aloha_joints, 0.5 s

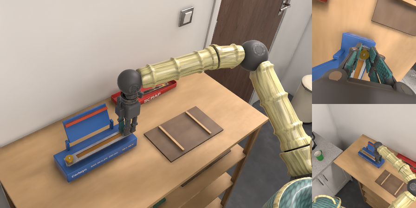R joints 126 28 65 93 -59 -83 -16, 756 -53 103, 1 0 -100, -96 30 -1, 23. Torso joints 462. Base. Camera 249 663 1054, 35 -64 -68, -83 -55 9
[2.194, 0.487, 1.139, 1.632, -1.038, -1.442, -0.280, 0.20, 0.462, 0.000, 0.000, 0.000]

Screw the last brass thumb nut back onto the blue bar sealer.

[2.310, 0.429, 0.968, 1.634, -0.916, -1.332, 0.740, 0.15, 0.462, 0.000, 0.000, 0.000]
